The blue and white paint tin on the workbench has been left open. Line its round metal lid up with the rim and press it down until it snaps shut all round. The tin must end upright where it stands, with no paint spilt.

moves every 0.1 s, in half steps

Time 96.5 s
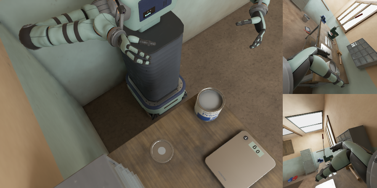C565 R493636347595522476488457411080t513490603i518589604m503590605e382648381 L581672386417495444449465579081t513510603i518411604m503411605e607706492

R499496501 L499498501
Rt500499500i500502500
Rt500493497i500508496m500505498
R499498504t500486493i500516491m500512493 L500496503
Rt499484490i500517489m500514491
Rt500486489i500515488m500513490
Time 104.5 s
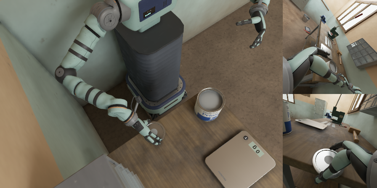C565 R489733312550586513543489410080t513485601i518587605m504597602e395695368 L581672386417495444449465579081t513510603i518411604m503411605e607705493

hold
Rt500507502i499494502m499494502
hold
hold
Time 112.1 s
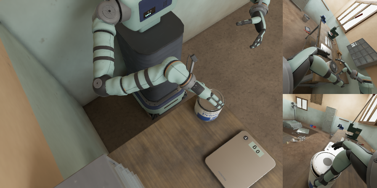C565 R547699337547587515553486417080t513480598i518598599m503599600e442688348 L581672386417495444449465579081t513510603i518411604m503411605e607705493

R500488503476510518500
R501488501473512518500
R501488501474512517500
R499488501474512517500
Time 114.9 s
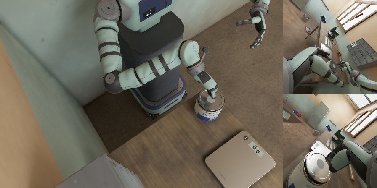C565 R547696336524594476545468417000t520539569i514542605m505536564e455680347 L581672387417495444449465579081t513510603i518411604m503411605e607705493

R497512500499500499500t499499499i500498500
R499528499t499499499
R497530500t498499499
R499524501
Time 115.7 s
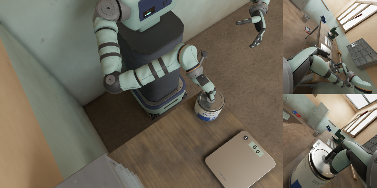C565 R547702336525593475545466417000t518537567i514542605m505536563e454684348 L581672387417495444449465579081t513510603i518411604m503411605e607705493

R500526497501500501500
R499528496
Ri501497499
R500528494i500497499
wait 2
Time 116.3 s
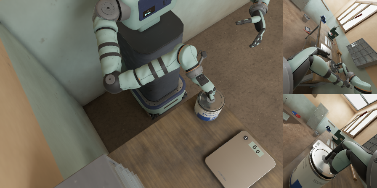C565 R547702336526593474545465418000t518537567i514542605m505536563e454685348 L581672387417495444449465579081t513510603i518411604m503411605e607706492

R500518494i501497499
R500506494i501496499
R500494494
R499478499i500496499
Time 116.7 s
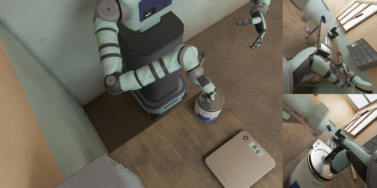C565 R547702335524594476545467417000t518537567i515539604m505536563e454684348 L581672386417495444449465578081t513510603i518411604m503411605e607706492

R496458504497500497500
R491442511494500494500i500501500
R480434520492500491500
R467434526493500490500i500503501
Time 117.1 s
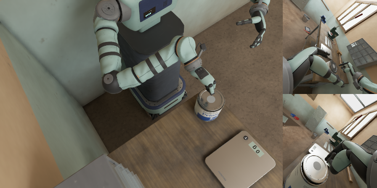C565 R545689338529591471543461419000t518537567i515539604m505536563e453680347 L581672387417495444449465579081t513510603i518411604m503411605e607705493

R454444536493500490500
R447458543490500490500
R450470543492500491500e469486497
R457478536494500494500i500499500
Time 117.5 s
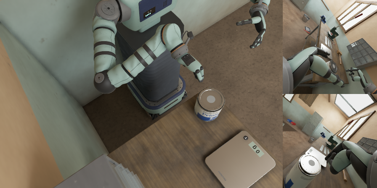C565 R535681346536587466540453422000t518537567i515540605m505536563e447677346 L581672386417495444449465579081t513510603i518411604m503411605e607705493

R474488522497500497500
Ri499500500
R499498501
hold
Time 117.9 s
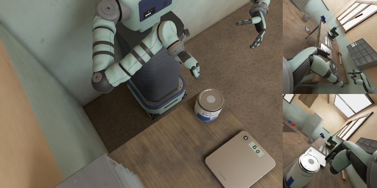C565 R533680348536586465540452422000t518537567i514540605m505536563e445676346 L581672386417495444449465579081t513510603i518411604m503411605e607705493

hold
hold
hold
hold
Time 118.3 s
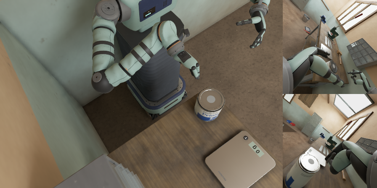C565 R533680348536586465540452422000t518537567i514540605m505536563e445676346 L581672387417495444449465579081t513510603i518411604m503411605e607705493

hold
hold
hold
hold
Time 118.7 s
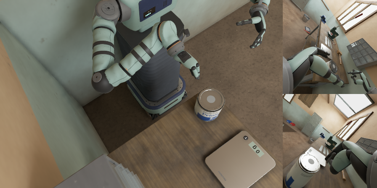C565 R533680348536586465540452422000t518537567i514540605m505536563e445676346 L581672386417495444449465579081t513510603i518411604m503411605e607705493

done
